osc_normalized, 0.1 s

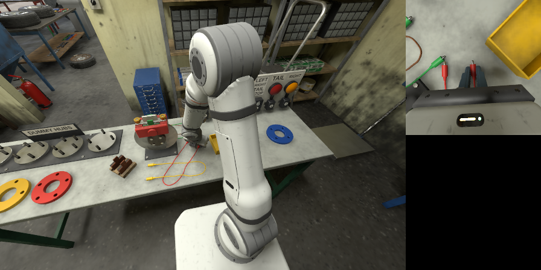R 484 66 16, 32 -20 -93, -55 -84 -1, 13. Base. Head -10 49. Camera 1 136 654, 65 -12 -75, -18 -98 0

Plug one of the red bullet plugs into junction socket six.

[-0.015, 0.000, 0.047, 0.000, 0.000, 0.000, 0.99, 0.000, 0.000, 0.000, 0.000, 0.000]
